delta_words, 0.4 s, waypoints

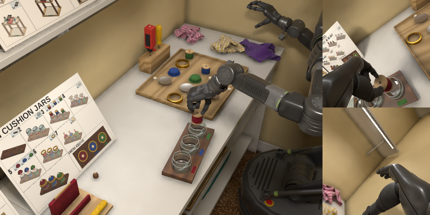R 467 842 1788, -70 41 59, -43 -90 11, 96, tips 15 -12 123, 21 106 124, 4 106 125, -13 107 122, -28 104 102. L 131 884 1082, 0 100 0, 94 0 -33, 13, tips 15 -27 124, 15 -67 125, 7 -44 69, -10 -40 61, -21 -40 55. Base. Camera 1025, 0 63 78, 100 0 0

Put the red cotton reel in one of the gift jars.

R right 0t500500500i500500500r500500500 L left 56 down 2 near 153 ccw 25 close 13t500495499i500505499m500500500r500500500l500500500
